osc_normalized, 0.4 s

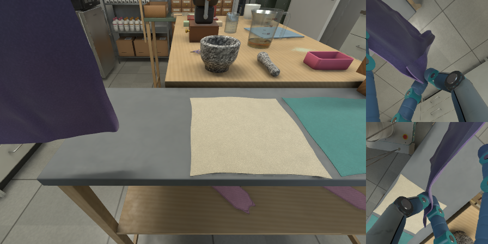R 369 -21 1162, -1 1 -100, 81 -59 -2, 0, tips 0 -2 124, 75 0 122, 0 5 127, -75 0 122. L 437 166 1164, 0 0 -100, -91 42 0, 0, tips 0 5 124, 85 0 118, 0 -8 124, -75 0 122. Base. Head -29 41. Camera 150 -41 1124, 66 -36 -66, -48 -88 0

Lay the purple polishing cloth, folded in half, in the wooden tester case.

[0.005, 0.000, -0.001, 0.000, 0.000, 0.000, 1.00, 0.000, 0.000, 0.000, 0.000, 0.000, 0.000, 0.000, 0.000, 0.000, 0.000, 0.000, 0.000, 0.004, 0.000, -0.002, 0.000, 0.000, 0.000, 1.00, 0.000, 0.000, 0.000, 0.000, 0.000, 0.000, 0.000, 0.000, 0.000, 0.000, 0.000, 0.000, 0.046, 0.045, -0.258, 0.000, 0.000]
